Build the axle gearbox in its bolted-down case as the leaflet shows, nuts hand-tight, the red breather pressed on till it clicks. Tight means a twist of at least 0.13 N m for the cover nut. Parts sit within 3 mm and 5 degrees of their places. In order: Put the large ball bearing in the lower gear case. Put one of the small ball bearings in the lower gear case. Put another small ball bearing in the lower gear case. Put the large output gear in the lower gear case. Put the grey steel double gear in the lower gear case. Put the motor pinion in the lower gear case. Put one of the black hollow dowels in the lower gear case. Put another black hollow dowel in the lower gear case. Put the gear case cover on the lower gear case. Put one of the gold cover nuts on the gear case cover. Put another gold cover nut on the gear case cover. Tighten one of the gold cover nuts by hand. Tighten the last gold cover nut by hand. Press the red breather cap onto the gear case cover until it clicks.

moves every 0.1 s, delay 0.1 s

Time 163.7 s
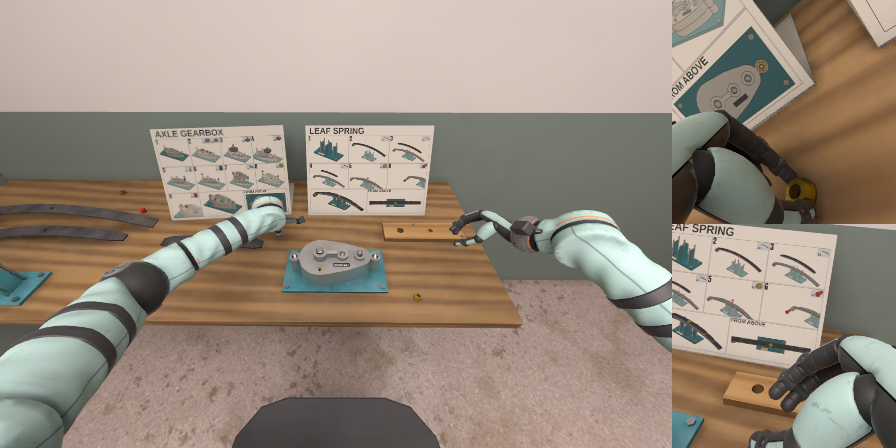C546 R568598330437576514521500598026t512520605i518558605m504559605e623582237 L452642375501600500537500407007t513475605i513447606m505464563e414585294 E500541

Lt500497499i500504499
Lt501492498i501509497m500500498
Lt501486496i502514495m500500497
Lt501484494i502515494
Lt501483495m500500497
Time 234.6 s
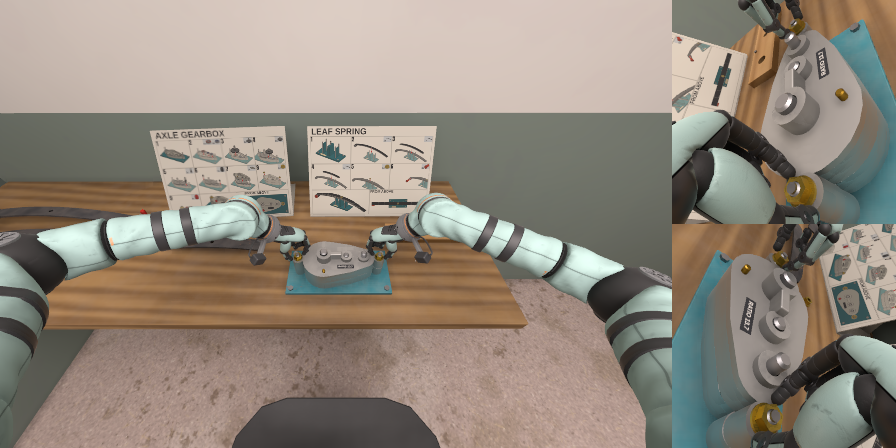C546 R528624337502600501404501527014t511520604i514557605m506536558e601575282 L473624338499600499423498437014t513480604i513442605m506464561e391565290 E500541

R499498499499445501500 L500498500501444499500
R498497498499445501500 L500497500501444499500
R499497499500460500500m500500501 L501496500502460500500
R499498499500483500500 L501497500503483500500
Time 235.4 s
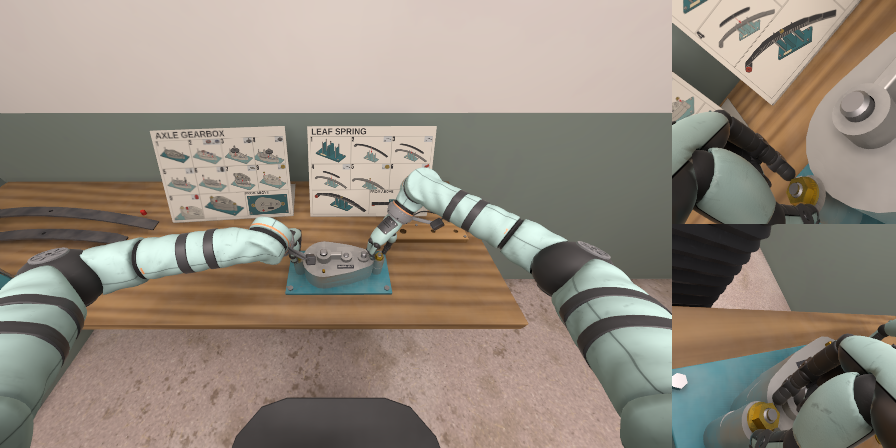C546 R527623337500600500412500453013t512521604i513557605m506536562e588574291 L473624339501600501489501401013t513479604i513442605m506464562e399573292 E500541

R500499499500475500500t500503500i499497500 L500499499499478500500t500496500i500504500
R500499499500454500500t500504500i499496500 L500499499499460500500t500495500i500506500
R499498500500465500500i500495500 L500498500500470500500
R499498499500484499500t500503500i500495500 L501498499501486501500t499496500i500505500
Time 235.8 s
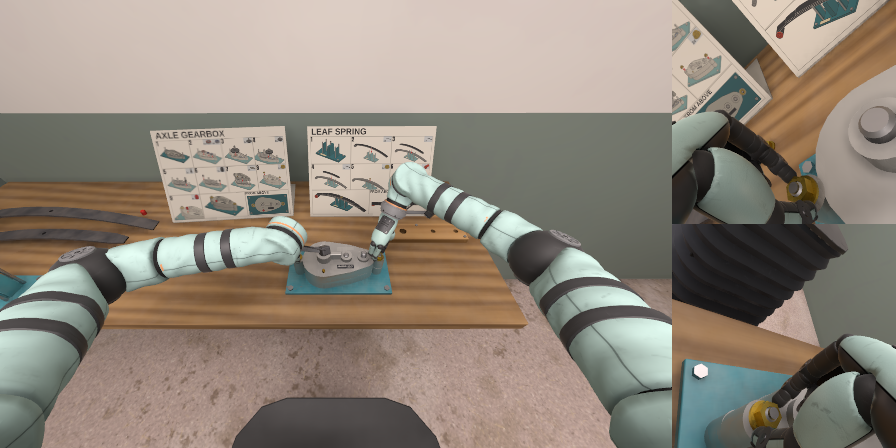C547 R528624337499600500440500420009t512524604i513554605m506536562e577572296 L473624338501600500527499404008t513476605i513447606m506464562e406576295 E500541

R500498498500493499500t500503501i500499500 L501498498501493501500t500496499i501504499
R501498498500495499500 L500498498500495500500t501492497i501508497m500500498
R501499498500495500500t500502500 L500498499500496500500t501491497i501509497m500500497
R500499499500500500500t501505498i501492498 L501498499500500500500t501489497i502512496
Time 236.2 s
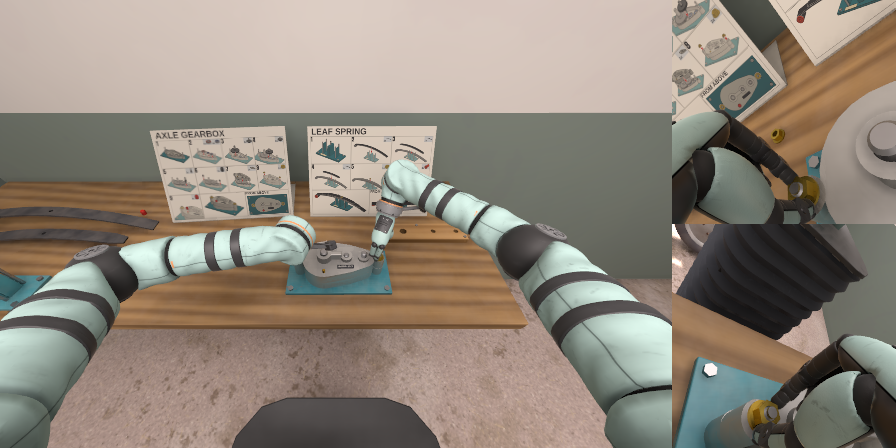C546 R528624337500600500448500414007t512525605i513554606m506536562e574571298 L473624338501600500536500407005t513474604i513449605m506463560e409577296 E500541

R500499499501522500500t501509497i502488497m500500497 L501498499500521500500t501488497m500500497
R500499498501545500500 L500499499500544500500t501487497i502513496
R501498498500556500500t502510497i502489496 L501499498500555500500t502486496i502513496m500500497e463485484
R502499499500558500500t504513496i502489496m500500497 L501499498501558500500t502485495i502514495
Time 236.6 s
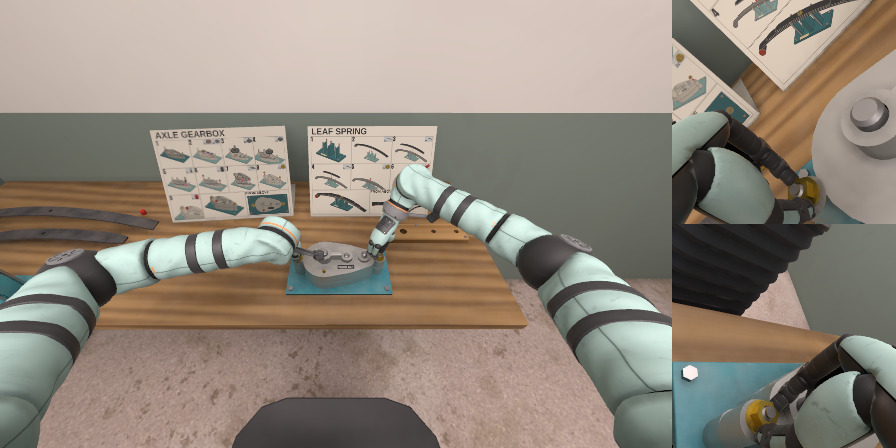C547 R527624337501600500411501455004t509526604i513549605m506536559e588575291 L473624338500600499482499402005t513473604i513449605m506463557e398573291 E500541

R502499499501557501500t506515495i502488496 L501499498501557500500t502485495i503516494m500500498
R502499498501557501500t507518494i502486495m500500497 L500500498500555499500t502484494i503517493m500499498
R501499498500555502500t507519493i502484494m500500497 L500499498500553499500
R500499497501553502500t508519493i503484493 L500499499500552499500t503482494i503519493m500499498
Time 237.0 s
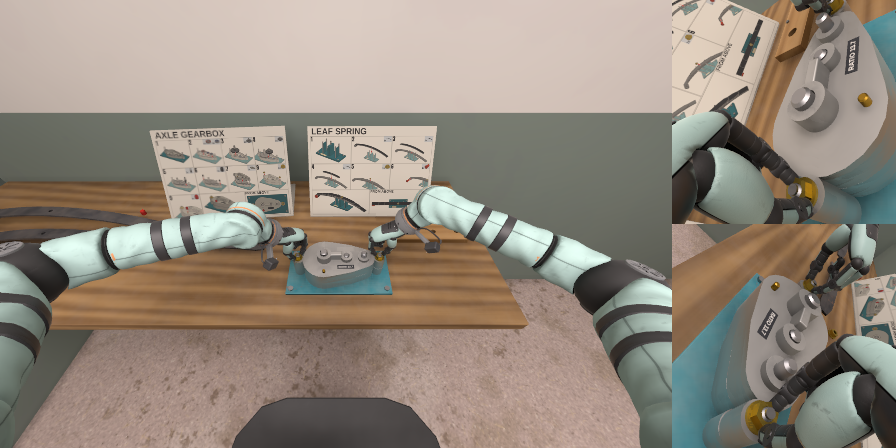C547 R528624338501600500407501538002t509527604i513548605m506536556e602575281 L473624338499600500415500448004t512473604i513449605m506463555e391564290 E500541

R500499496501554501500m500500498e506507491 L500499499500553500500t503482493i503520492
R499499496500557501500t508518493i503485493m500501498e494517497 L500499498500555500500
R497499496500558501500 L500499497500557499500
R497499496501559500500 L500499497500558499500t505481493m500500499
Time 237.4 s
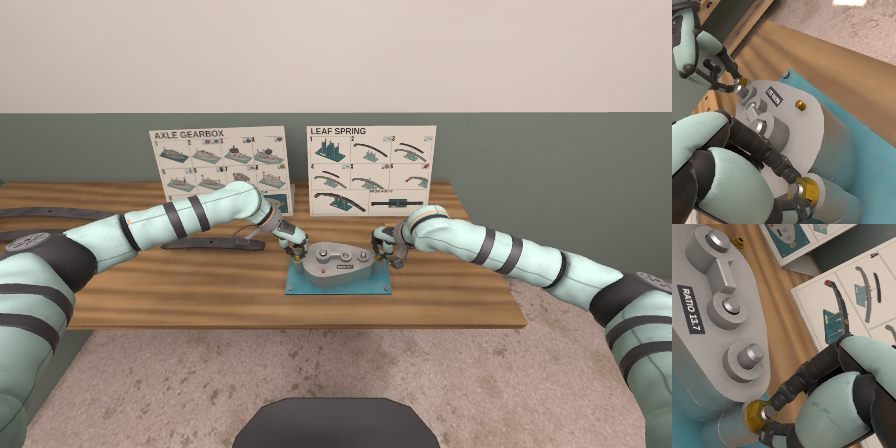C547 R528623337500600499467501595002t509528603i514549605m506537553e601579279 L473623338500600501404500528004t510473604i516450605m506462554e401568295 E500541

R496499497501559500500 L499499497500557500500
R496499498501558500500t509518493 L499499497500556501500t507479493
R495498498501540499500t506517494i502484493 L499499498500540501500
R495498499501516499500 L499499498500517501500t507480493i500517493
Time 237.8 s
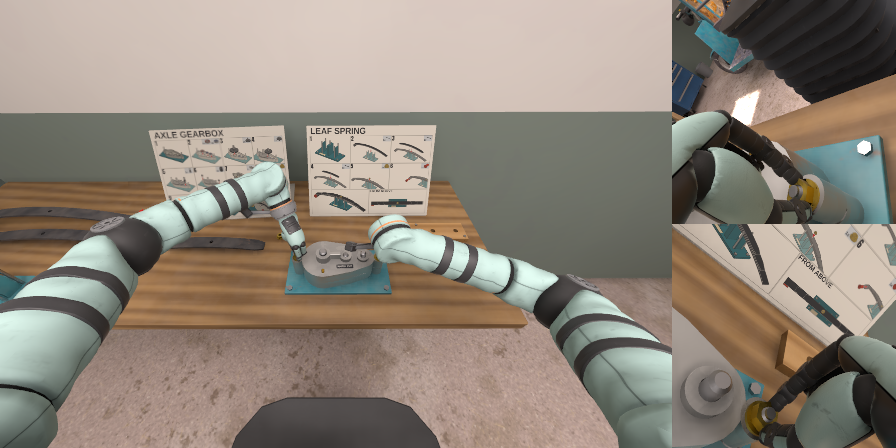C547 R528624337500600500543500590002t508528603i513548604m506537553e586588284 L473623338501600500450501586005t511474604i516451605m506462553e420567303 E500541

Lt507481493i500516493
Lt506482494i500514494
Rt507515495i503485494 Lt506484495i501513495
R496498499500502500500t503507498i501493497 L498499498500501500500t502493498i500506498
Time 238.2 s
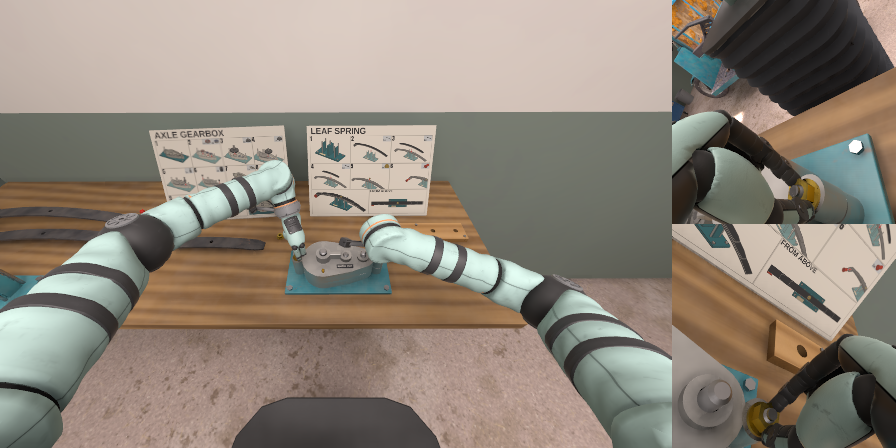C547 R528624337500600500546499589002t507528603i514548604m506537553e585589285 L473624338501600500453500588005t512475605i514451605m506462553e421567303 E500541

R496498499500503500500t500499500i499500500 L498499498500502500500t499500500i501500500
R496498500499486500500i499501500 L498499499500486500500t499501500i500499500
R496499499499462500500t501498500i500501500 L498499499500461501500t500501500i501498500
R497499499500448501500t502498500i500501500 L499499499500447500500t500502500i500498500
